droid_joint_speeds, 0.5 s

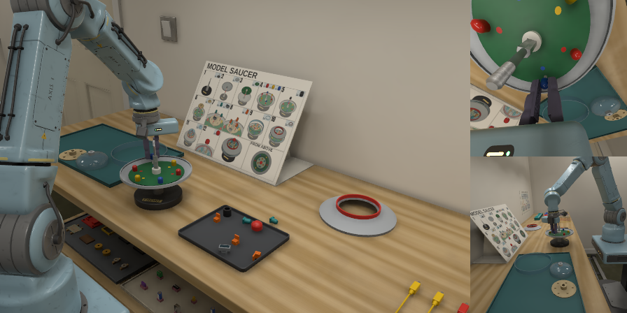R joints -36 25 -13 110 -11 57 -53, 466 191 104, -4 -6 -100, -86 51 0, 12. Torso joints 430. Base. Camera -133 -666 552, 67 62 -41, 68 -74 0

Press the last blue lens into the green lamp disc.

[0.00, 0.04, 0.00, 0.01, 0.00, -0.04, 0.02, 1.00, 0.000, 0.000, 0.000, 0.000]
